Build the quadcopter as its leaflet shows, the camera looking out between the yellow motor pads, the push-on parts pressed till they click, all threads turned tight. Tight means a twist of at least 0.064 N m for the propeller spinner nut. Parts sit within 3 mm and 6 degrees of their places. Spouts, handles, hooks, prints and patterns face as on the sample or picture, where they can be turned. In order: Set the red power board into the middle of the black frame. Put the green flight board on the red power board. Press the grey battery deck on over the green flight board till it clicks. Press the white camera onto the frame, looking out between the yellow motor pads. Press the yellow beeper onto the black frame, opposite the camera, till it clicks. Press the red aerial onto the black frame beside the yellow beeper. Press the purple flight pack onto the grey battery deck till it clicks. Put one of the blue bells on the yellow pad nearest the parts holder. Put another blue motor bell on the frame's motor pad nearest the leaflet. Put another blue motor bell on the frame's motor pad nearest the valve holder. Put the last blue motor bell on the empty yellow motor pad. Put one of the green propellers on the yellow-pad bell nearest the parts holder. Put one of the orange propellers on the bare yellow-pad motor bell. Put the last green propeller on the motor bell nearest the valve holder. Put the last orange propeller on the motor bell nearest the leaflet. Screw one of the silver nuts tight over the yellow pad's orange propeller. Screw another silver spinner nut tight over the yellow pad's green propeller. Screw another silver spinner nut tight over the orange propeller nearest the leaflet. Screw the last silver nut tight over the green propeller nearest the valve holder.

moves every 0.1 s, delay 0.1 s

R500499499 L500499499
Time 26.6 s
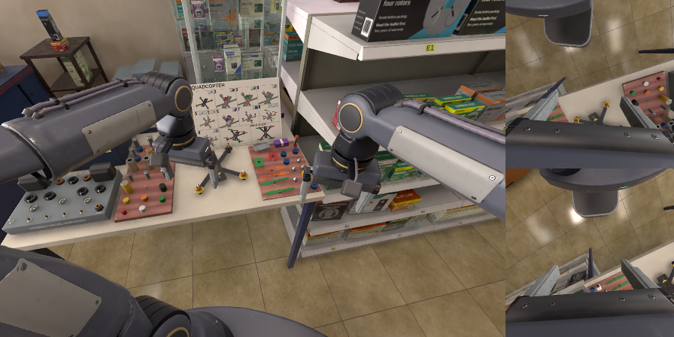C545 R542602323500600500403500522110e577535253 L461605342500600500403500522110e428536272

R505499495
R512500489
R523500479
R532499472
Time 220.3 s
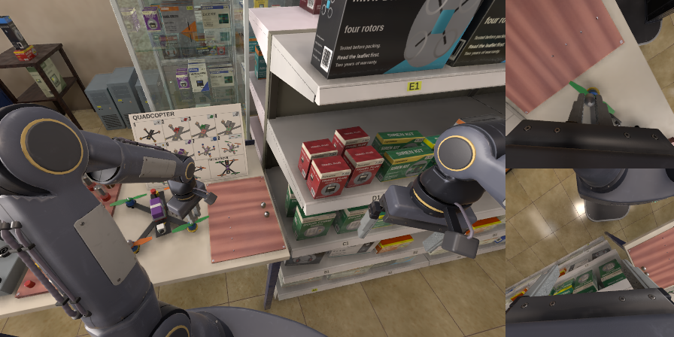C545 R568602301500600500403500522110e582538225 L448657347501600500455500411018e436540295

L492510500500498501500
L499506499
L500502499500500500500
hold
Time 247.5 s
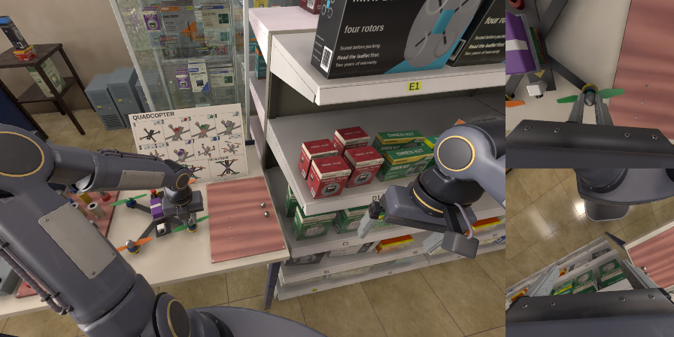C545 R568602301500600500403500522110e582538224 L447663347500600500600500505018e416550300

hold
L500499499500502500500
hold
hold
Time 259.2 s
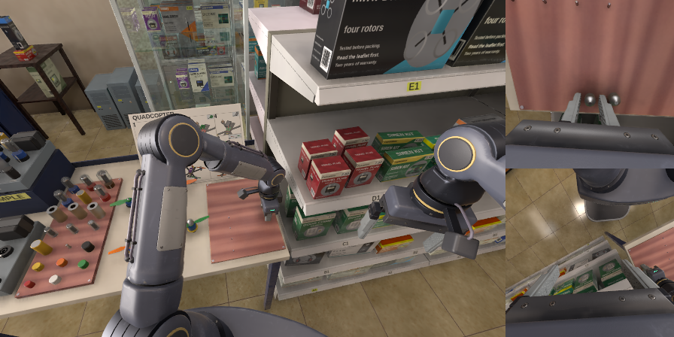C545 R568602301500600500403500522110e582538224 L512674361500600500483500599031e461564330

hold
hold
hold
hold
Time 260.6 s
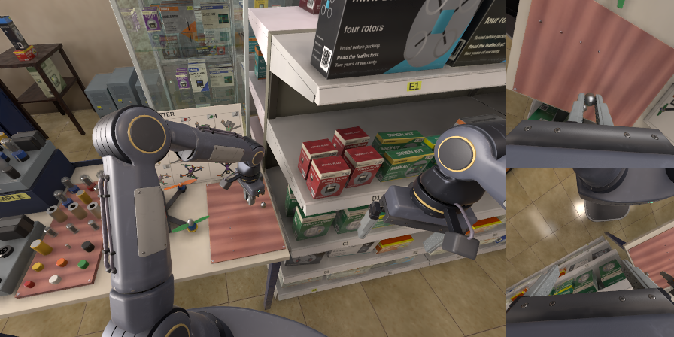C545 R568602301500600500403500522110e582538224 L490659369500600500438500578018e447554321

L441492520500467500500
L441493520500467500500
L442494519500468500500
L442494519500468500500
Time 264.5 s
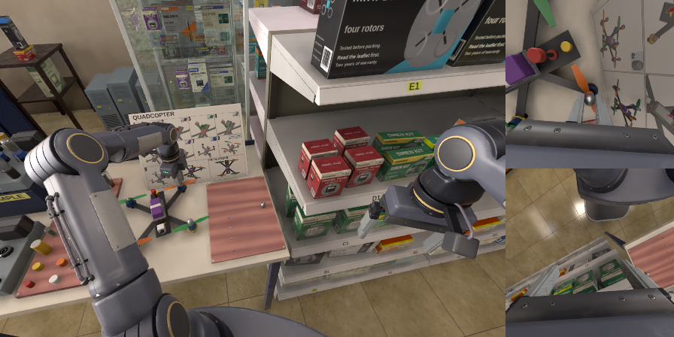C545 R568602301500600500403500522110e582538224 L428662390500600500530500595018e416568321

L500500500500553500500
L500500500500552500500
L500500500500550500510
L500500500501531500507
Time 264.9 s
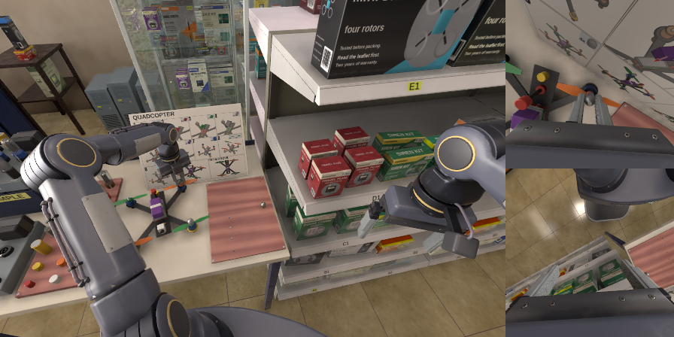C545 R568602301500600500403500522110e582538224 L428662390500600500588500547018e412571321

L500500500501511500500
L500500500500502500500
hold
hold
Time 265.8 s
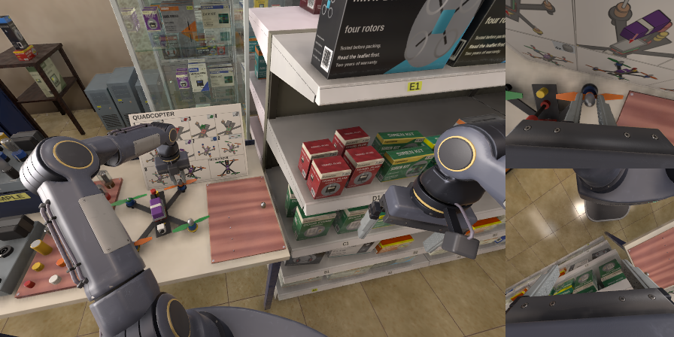C545 R568601301500600500403500522110e582538224 L428663390500600500586500550025e414570321

L501499499500445500500
L500499499500443501500e508495501
L500499499500443501500
L500499499500445500500
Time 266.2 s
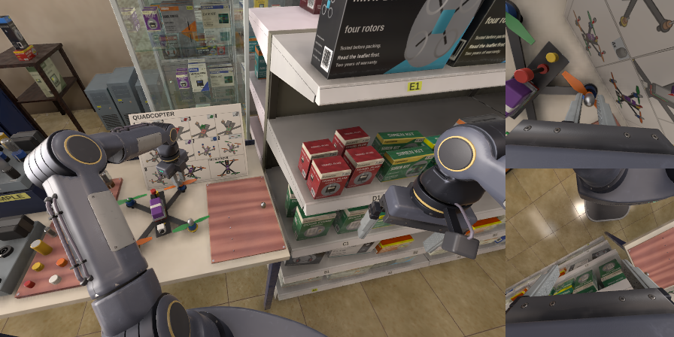C545 R568602301500600500403500522110e582538224 L428663390500600500522500598025e417568322

L501499499500445500500
L500499499500443500500
L500499499500443500500
L500498499500443500500
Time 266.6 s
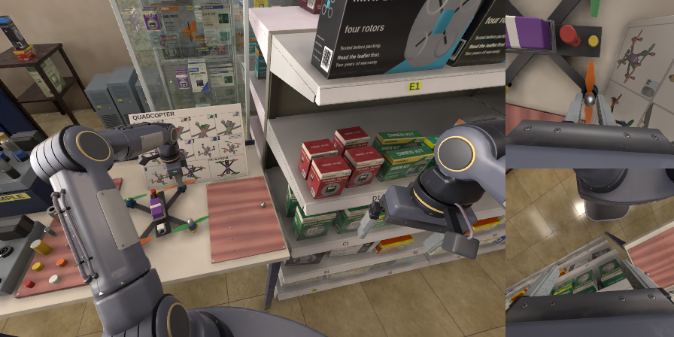C545 R568601301500600500403500522110e582538224 L428663390500600500444500583025e422565322

L500499499500444500500
L500499499501443500500
L500499499500444500500
L501499499500444500500
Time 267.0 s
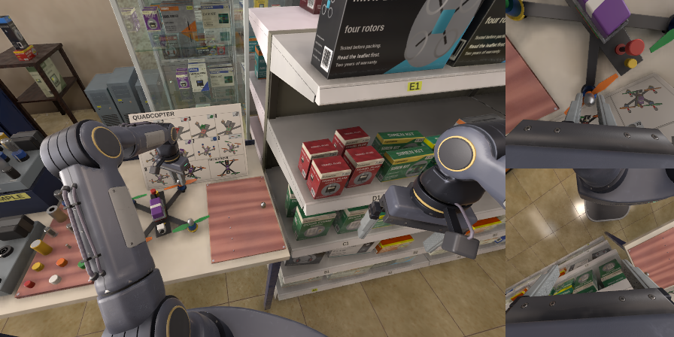C545 R568601301500600500403500522110e582538224 L428662390500600500401500516025e428563323

L501499499500444500500
L500499499500444500500
L500499499500443500500
L500499499500444500500
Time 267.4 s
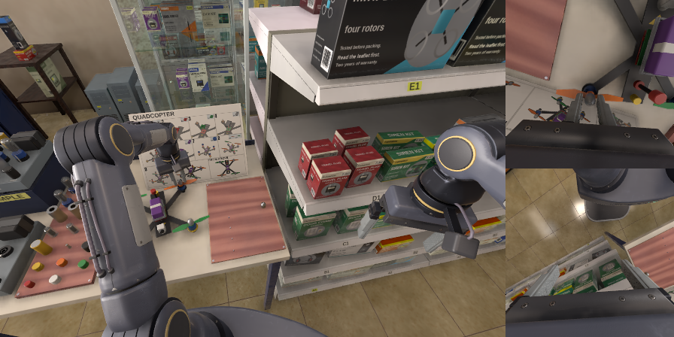C545 R568601301500600500403500522110e582538224 L428662390500600500421500439025e434561325

L500499499500443500500
L500500499500444500500
L501500499500444500500
L500499499500444500500e511499502
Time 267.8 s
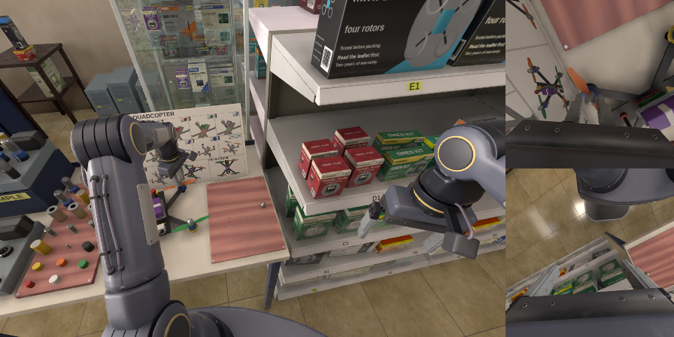C545 R568601301500600500403500522110e582538224 L428663390500600500491500400025e440561326

L500499499501444500500
L500499499501444500500
L500499499500445500500
L500499499500444500500
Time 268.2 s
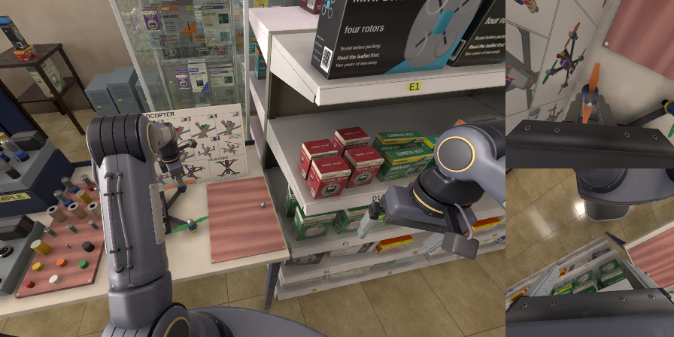C545 R568602301500600500403500522110e582538224 L428663390500600500567500426025e446561327

L500499499500447500500
L500499499500466500500
L500500499500487500500
hold
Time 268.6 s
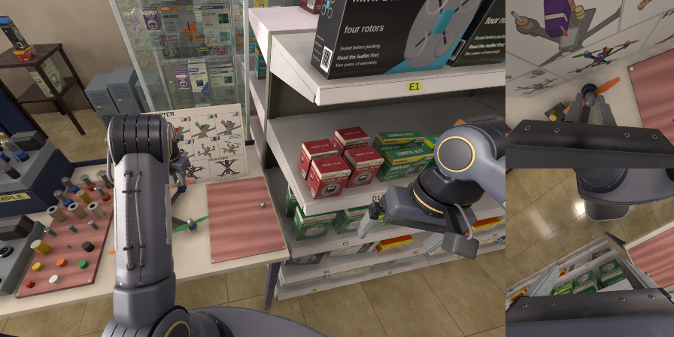C545 R568602301500600500403500522110e582538224 L428663390500600500597500477025e450561328

L500499499500500500475
hold
hold
hold
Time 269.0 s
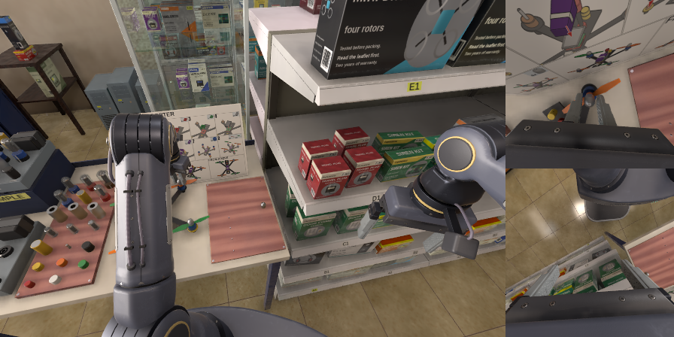C545 R568602301500600500403500522110e582538224 L428663390500600500597500477018e450561328

hold
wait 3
L500499499500523500500
L500499499500545500500
L500499499500555500500
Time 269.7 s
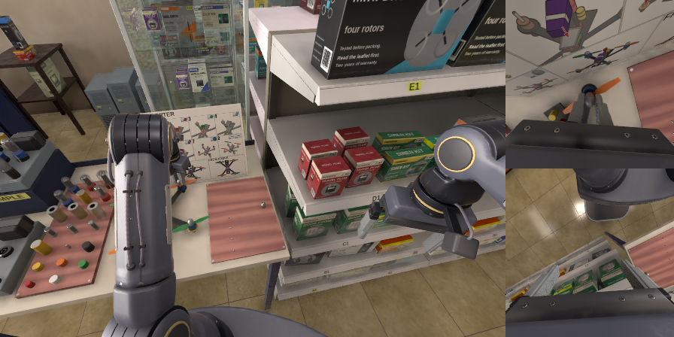C545 R568602301500600500403500522110e582538224 L428663390500600500590500457018e447561327

L500499499500556500500
L500499499500556500500
L499499499500553500500
L499499499500540500500
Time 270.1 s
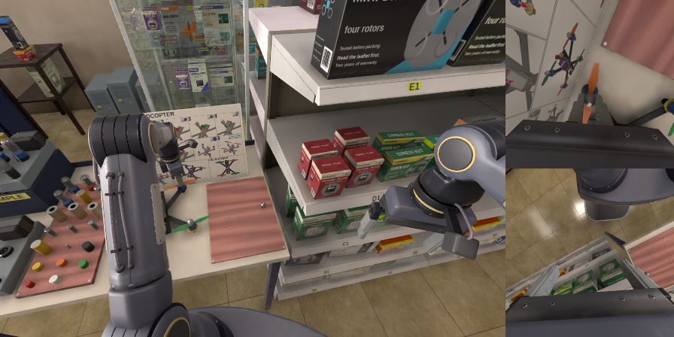C545 R568602301500600500403500522110e582538224 L428663390500600500531500405018e441561326

L499499499500528500500
L500499499500520500500
L500499499500518500500
L500499499500518500500
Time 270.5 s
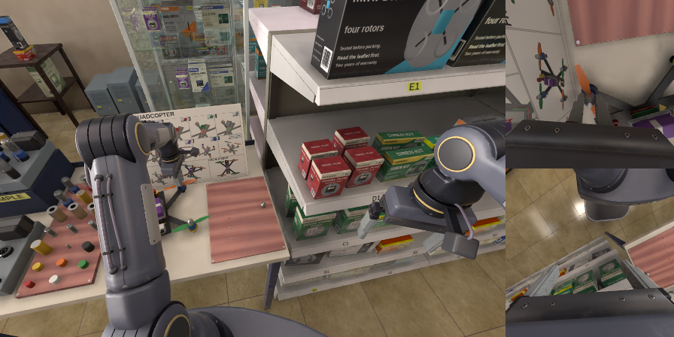C545 R568602301500600500403500522110e582538224 L428663390500600500488500401018e438561326

L500499499500521500500
L500499499500533500500
L500499499500547500500
L500499500500554500500
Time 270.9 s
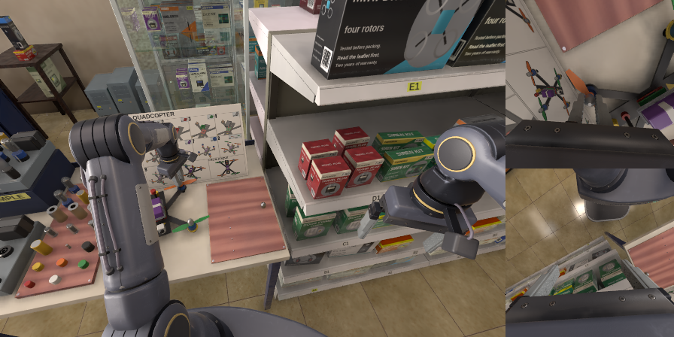C545 R568602301500600500403500522110e582538224 L428663390500600500451500413018e435561325

L500499500500555500500
L500499500500556500500
L500499500500555500500
L500499500500556500500e483506497
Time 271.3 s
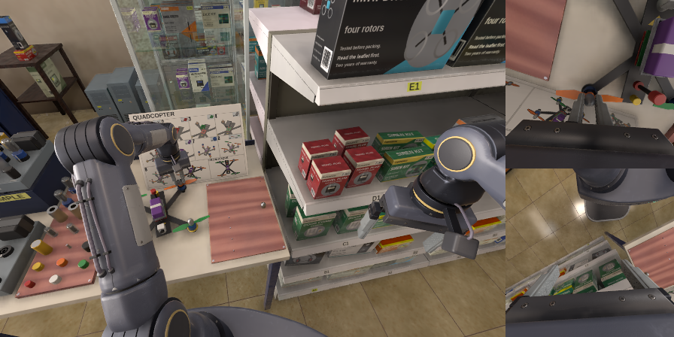C545 R568602301500600500403500522110e582538224 L428663390500600500403500475018e429562324

L501499500501555500500
L501499500501557500500
L501499499500557500500
L501499499500556500500
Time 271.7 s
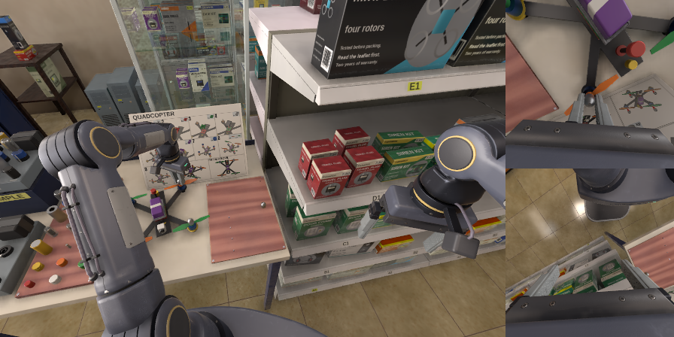C545 R568601301500600500403500522110e582538224 L428663390500600500415500553018e423564323

L501499499500555500500
L501499499500555500500
L501499499500556500500
L501499499500555500500
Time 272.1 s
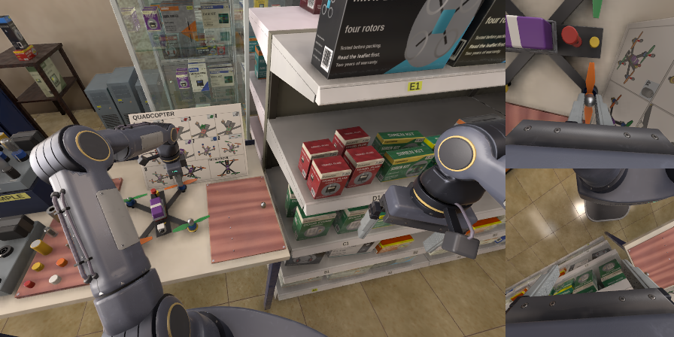C545 R568601301500600500403500522110e582538224 L428663390500600500481500598018e419567322

L500499499500553500500
L500499499500540500500
L500499498500527500500
L500499498500520500500
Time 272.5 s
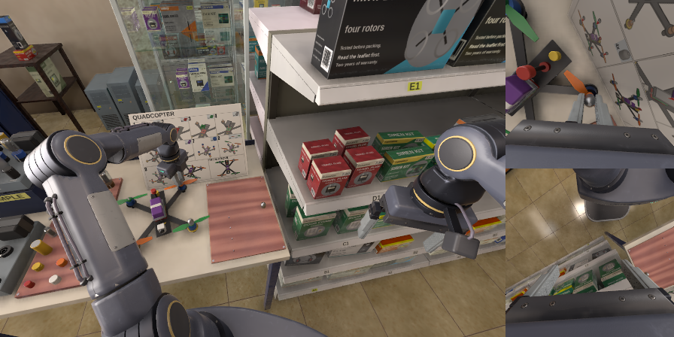C545 R568601301500600500403500522110e582538224 L428663390500600500546500589018e415569321

L500499498500518500500
L500499498500518500500
L500499498500521500500
L500499498500533500500
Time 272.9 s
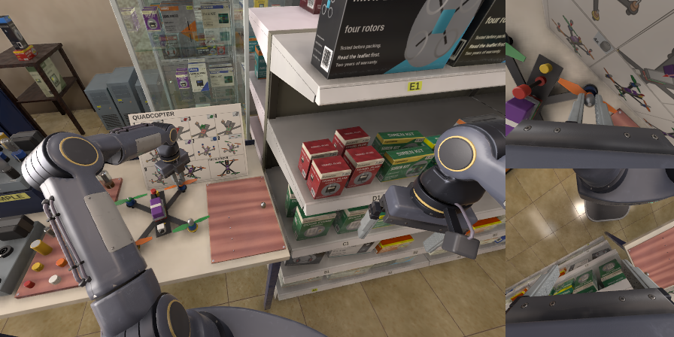C545 R568601301500600500403500522110e582538224 L428663390500600500568500573018e414570321

L500499499500543500510
L500499499500532500507
L500499499500513500500
L500499498
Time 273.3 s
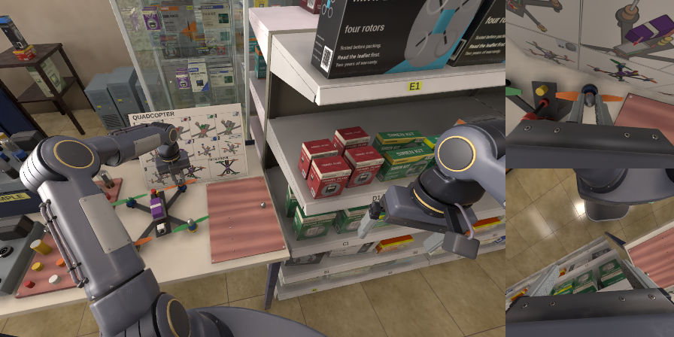C545 R568601301500600500403500522110e582538224 L428663390500600500594500535022e412571321

hold
hold
hold
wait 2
L500499499500477500500
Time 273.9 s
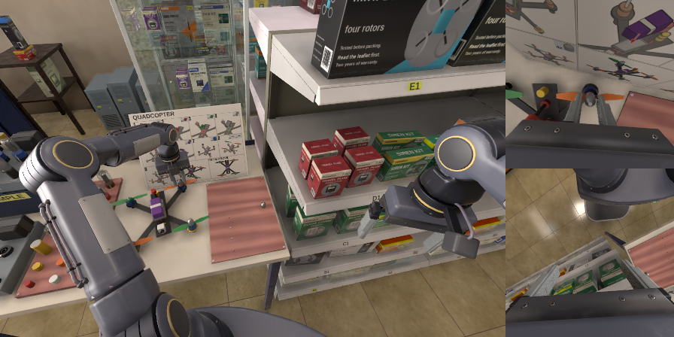C545 R568601301500600500403500522110e582538224 L428663390500600500594500535025e412571321

L500499499500455500500
L501499500500445500500e508495502
L500499499500444500500
L500499499500443500500
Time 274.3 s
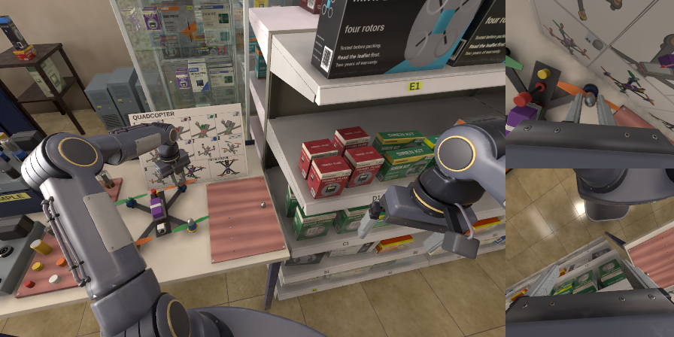C545 R568602301500600500403500522110e582538224 L428663390500600500557500582025e415569321

L500498499500443500500
L501499499500443500500
L500499499500445500500
L500499499500444500500
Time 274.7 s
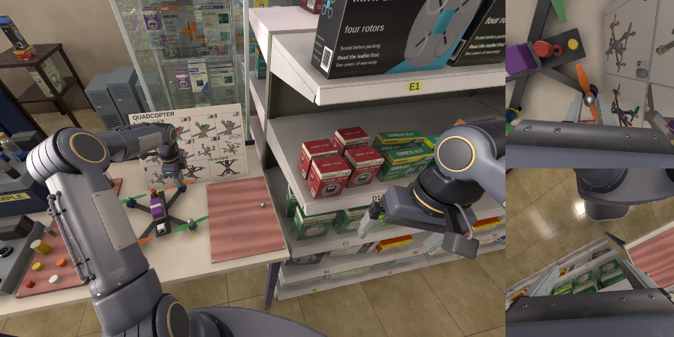C545 R568602301500600500403500522110e582538224 L428663390500600500477500597025e420566322

L500499499500444500500
L501499499500444500500
L500499499500444500500
L500499499500445500500
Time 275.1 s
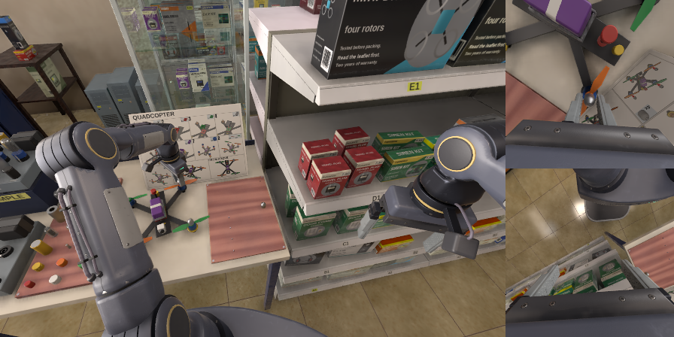C545 R568602301500600500403500522110e582538224 L428663390500600500413500550025e426563323

L500499499500444500500e510498502
L501499499500444500500
L500499499500444500500
L500499499500444500500
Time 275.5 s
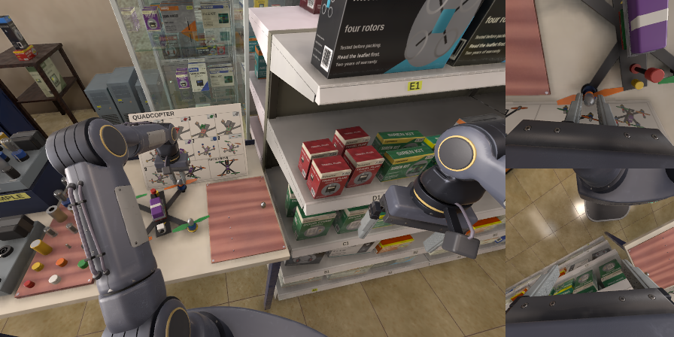C545 R568601301500600500403500522110e582538224 L428662390500600500405500470025e431562324

L500499499500444500500
L500499499500444500500
L500499499500444500500
L500499499500444500500
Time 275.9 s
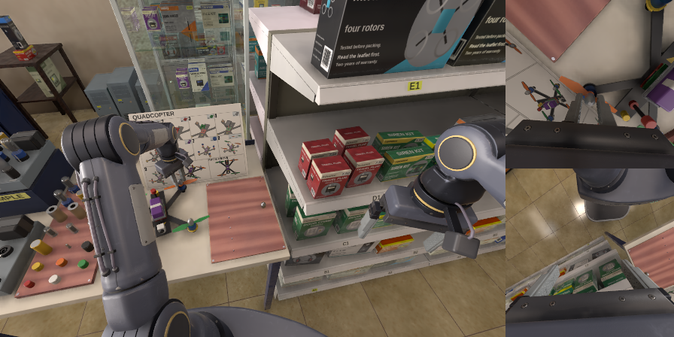C545 R568601301500600500403500522110e582538224 L428662390500600500456500410025e437561325

L500499499500443500500
L500499499501445500500
L501499499501443500500
L501499499500444500500
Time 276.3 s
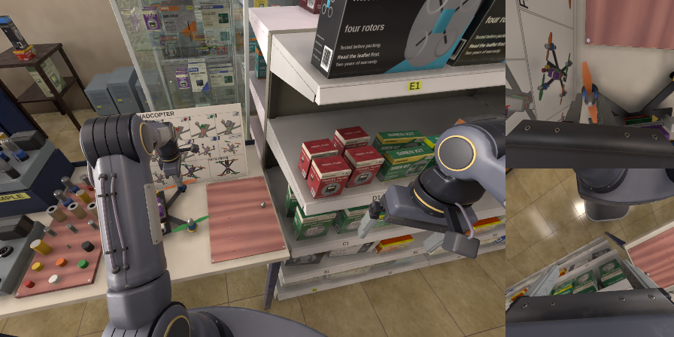C545 R568601301500600500403500522110e582538224 L428662390500600500546500411025e443560326

L500499499500444500500
L500499499500444500500
L500499499500448500500e512501503
L500500499500466500500
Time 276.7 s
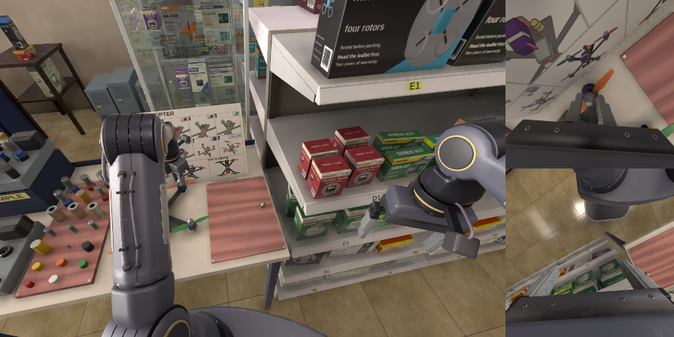C545 R568601301500600500403500522110e582538224 L428662390500600500593500462025e450561328

hold
L500499499500498500500
L500499499500500500475
hold
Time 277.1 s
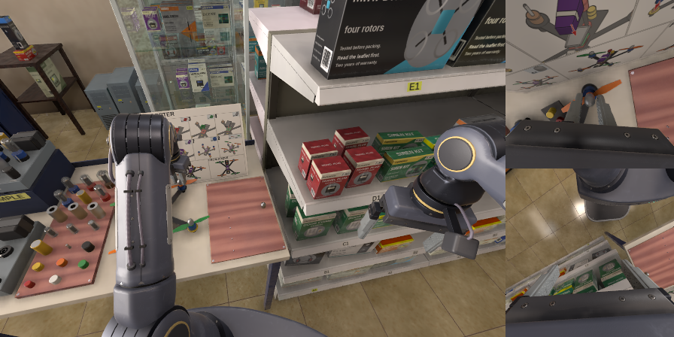C545 R568602301500600500403500522110e582538224 L428663390500600500598500482025e450561328

hold
hold
hold
hold
L499499499500523500500
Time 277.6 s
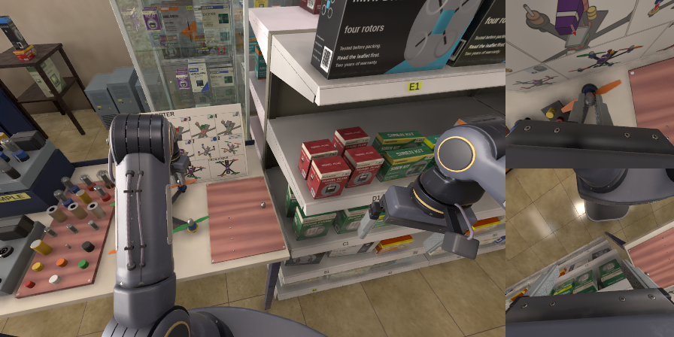C545 R568602301500600500403500522110e582538224 L428663390500600500598500482017e450561328

L500499499500546500500
L499499499500557500500
L500499499500556500500
L500499499500557500500
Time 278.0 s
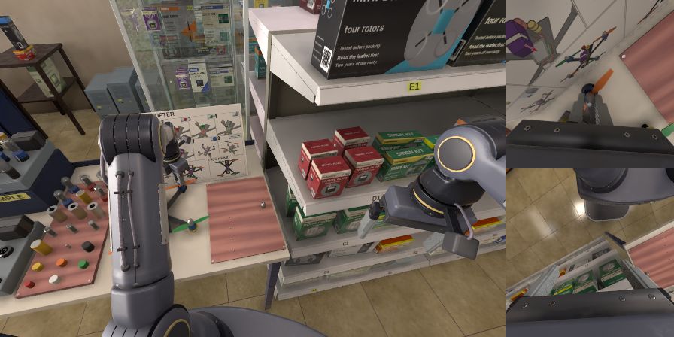C545 R568602301500600500403500522110e582538224 L428663390500600500561500421017e444561327

L500499499500557500500
L499499499500558500500
L499499499500555500500
L499499499500541500500
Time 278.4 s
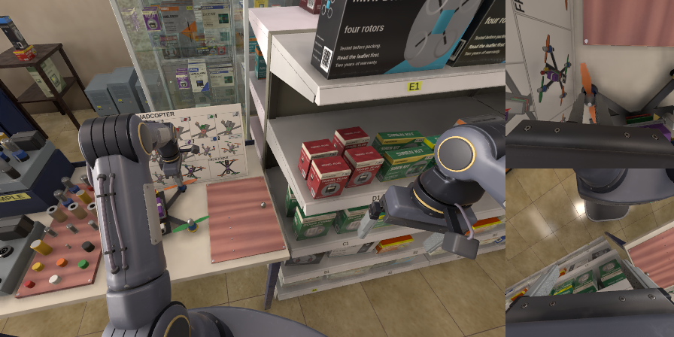C545 R568602301500600500403500522110e582538224 L428663390500600500493500400017e438561325

L500499499500527500500
L500499499500520500500
L500499499500519500500
L500499499500519500500
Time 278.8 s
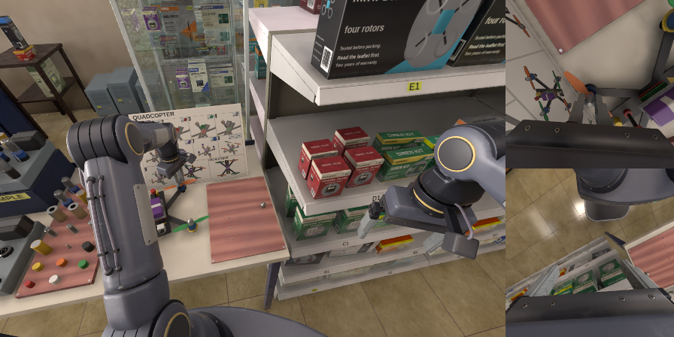C545 R568602301500600500403500522110e582538224 L428663390500600500453500412017e435561325

L500499499500521500500
L500499499500534500500
L500499499500548500500
L501499499500555500500
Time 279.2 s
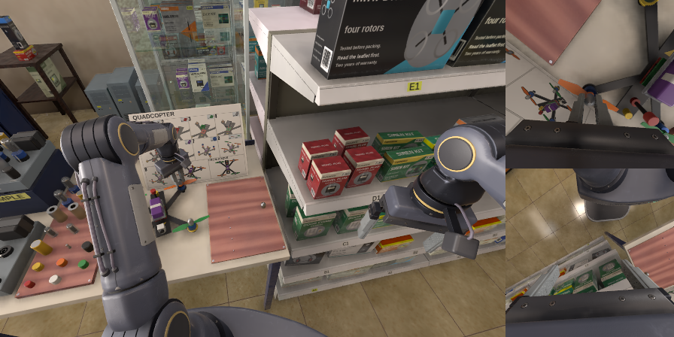C545 R568602301500600500403500522110e582538224 L428663390500600500421500438017e432562324

L501499499500557500500
L501499499500557500500
L500499499500556500500
L501499499500557500500e484507498
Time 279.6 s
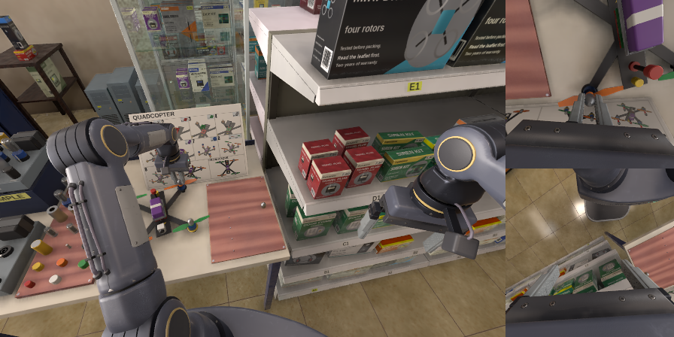C545 R568602301500600500403500522110e582538224 L428663390500600500401500516017e427563323

L501499499500558500500
L500499499500557500500
L500499499500556500500
L500499499500556500500
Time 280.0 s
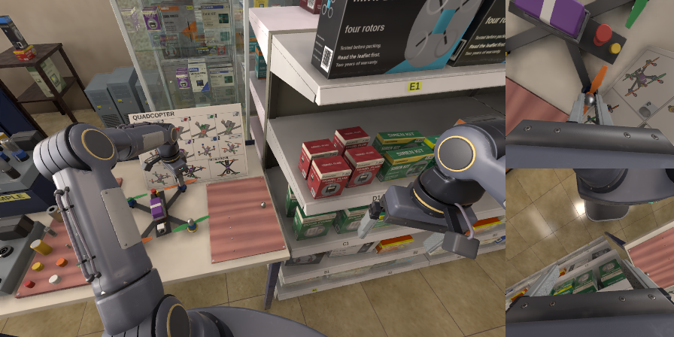C545 R568601301500600500403500522110e582538224 L428663390500600500445500584017e421566322

L500499499500557500500
L500499499500557500500
L500499499500557500500
L500499499500557500500
